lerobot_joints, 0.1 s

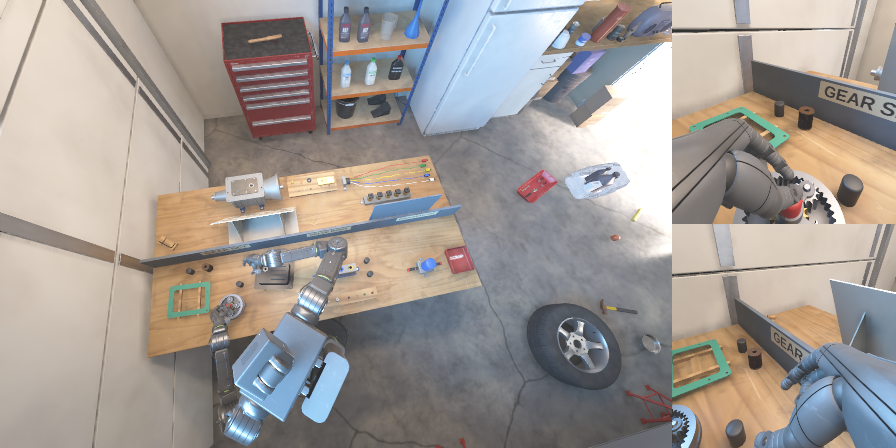R joints 0 61 -18 131 37 -48 79, 453 -201 201, 16 61 -78, 97 -26 0, 30, tips 13 10 105, 12 69 106, 5 36 62, -9 33 56, -18 32 50. L joints 13 26 -43 116 11 -55 77, 467 4 129, 10 -66 -75, -99 -16 0, 0, tips 13 -30 104, 13 -50 105, 5 -37 58, -8 -33 52, -17 -33 46. Torso joints 850. Base. Camera -4 -169 1447, 14 -34 -93, -88 -48 4
{"right_j1.pos": 0.3, "right_j2.pos": 61.4, "right_j3.pos": -18.3, "right_j4.pos": 130.9, "right_j5.pos": 37.0, "right_j6.pos": -47.9, "right_j7.pos": 79.2, "right_grip.pos": 38, "right_thumb_x.pos": 12.6, "right_thumb_y.pos": 9.6, "right_thumb_z.pos": 104.6, "right_index_x.pos": 12.4, "right_index_y.pos": 68.7, "right_index_z.pos": 105.6, "right_middle_x.pos": 5.5, "right_middle_y.pos": 36.3, "right_middle_z.pos": 62.0, "right_ring_x.pos": -8.6, "right_ring_y.pos": 33.5, "right_ring_z.pos": 55.6, "right_little_x.pos": -18.1, "right_little_y.pos": 32.4, "right_little_z.pos": 50.4, "left_j1.pos": 12.9, "left_j2.pos": 25.8, "left_j3.pos": -42.6, "left_j4.pos": 116.1, "left_j5.pos": 11.4, "left_j6.pos": -55.1, "left_j7.pos": 76.8, "left_grip.pos": 1, "left_thumb_x.pos": 13.5, "left_thumb_y.pos": -30.1, "left_thumb_z.pos": 104.1, "left_index_x.pos": 13.5, "left_index_y.pos": -49.6, "left_index_z.pos": 105.1, "left_middle_x.pos": 5.4, "left_middle_y.pos": -36.7, "left_middle_z.pos": 57.8, "left_ring_x.pos": -8.1, "left_ring_y.pos": -33.4, "left_ring_z.pos": 51.6, "left_little_x.pos": -17.5, "left_little_y.pos": -32.7, "left_little_z.pos": 46.5, "t1.pos": 850.1, "forward.pos": 0.0, "left.pos": 0.0, "turn_left.pos": 0.0}

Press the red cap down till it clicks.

{"right_j1.pos": 0.4, "right_j2.pos": 61.3, "right_j3.pos": -18.4, "right_j4.pos": 130.8, "right_j5.pos": 37.0, "right_j6.pos": -47.9, "right_j7.pos": 79.2, "right_grip.pos": 37, "right_thumb_x.pos": 12.7, "right_thumb_y.pos": 9.7, "right_thumb_z.pos": 104.6, "right_index_x.pos": 12.5, "right_index_y.pos": 68.9, "right_index_z.pos": 105.6, "right_middle_x.pos": 5.4, "right_middle_y.pos": 36.4, "right_middle_z.pos": 61.6, "right_ring_x.pos": -8.7, "right_ring_y.pos": 33.4, "right_ring_z.pos": 55.5, "right_little_x.pos": -17.9, "right_little_y.pos": 32.4, "right_little_z.pos": 50.4, "left_j1.pos": 15.5, "left_j2.pos": 28.7, "left_j3.pos": -39.8, "left_j4.pos": 123.4, "left_j5.pos": 16.5, "left_j6.pos": -62.5, "left_j7.pos": 77.0, "left_grip.pos": 41, "left_thumb_x.pos": 13.1, "left_thumb_y.pos": -7.6, "left_thumb_z.pos": 104.4, "left_index_x.pos": 12.6, "left_index_y.pos": -70.7, "left_index_z.pos": 105.7, "left_middle_x.pos": 5.4, "left_middle_y.pos": -37.2, "left_middle_z.pos": 59.4, "left_ring_x.pos": -8.1, "left_ring_y.pos": -33.4, "left_ring_z.pos": 52.7, "left_little_x.pos": -17.3, "left_little_y.pos": -33.7, "left_little_z.pos": 49.1, "t1.pos": 850.5, "forward.pos": 0.0, "left.pos": 0.1, "turn_left.pos": 0.0}
